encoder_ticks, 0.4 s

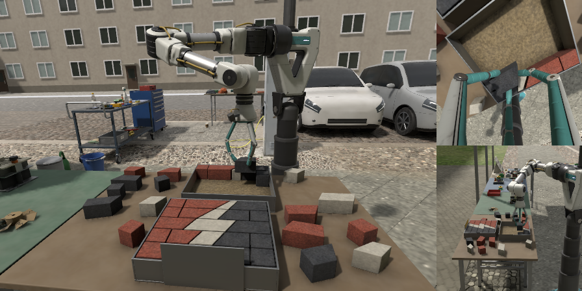R joints 80 91 -105 129 -107 70 35, 273 -346 108, 0 0 -100, -99 -11 0, 46, tips 0 -30 199, 24 13 199, -27 15 199. Torso joints 473. Base. Camera 1026 -657 404, -92 26 -28, 28 96 -2
2960,3078,848,3515,833,2849,2446,46,0,-30,199,24,13,199,-27,15,199,473,0,0,2048

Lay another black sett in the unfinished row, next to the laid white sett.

2928,3062,827,3499,796,2805,2470,31,0,-6,193,2,-3,191,-1,-8,188,473,0,0,2048
